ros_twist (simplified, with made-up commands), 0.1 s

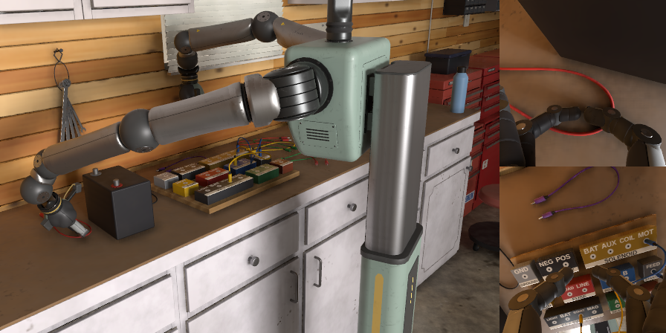R 689 -239 201, -2 -4 -100, -44 -90 5, 23, tips 0 -21 145, 23 102 129, 0 19 146, -23 98 133. L 712 329 7, 17 -58 -80, -97 3 -22, 3, tips 0 11 129, 23 -99 132, 0 -10 130, -23 -102 129. Base. Camera -382 1207 658, 47 -82 -33, -87 -50 -2

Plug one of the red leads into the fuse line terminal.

right_twist: {linear: {x: 0.003, y: -0.004, z: -0.001}, angular: {x: 0.00, y: 0.00, z: 0.00}}
right_gripper: {position: 0.024}
right_thumb: {thumb_x: 0.000, thumb_y: 0.000, thumb_z: 0.000}
right_index: {index_x: 0.000, index_y: 0.000, index_z: 0.000}
right_middle: {middle_x: 0.000, middle_y: 0.000, middle_z: 0.000}
right_ring: {ring_x: 0.000, ring_y: 0.012, ring_z: -0.013}
left_twist: {linear: {x: -0.073, y: 0.073, z: 0.005}, angular: {x: 0.00, y: 0.00, z: 0.00}}
left_gripper: {position: 0.004}
left_thumb: {thumb_x: 0.000, thumb_y: 0.000, thumb_z: 0.000}
left_index: {index_x: 0.000, index_y: 0.000, index_z: 0.000}
left_middle: {middle_x: 0.000, middle_y: 0.000, middle_z: 0.000}
left_ring: {ring_x: 0.000, ring_y: 0.000, ring_z: 0.000}
cmd_vel: {linear: {x: 0.000, y: 0.000}, angular: {z: 0.00}}
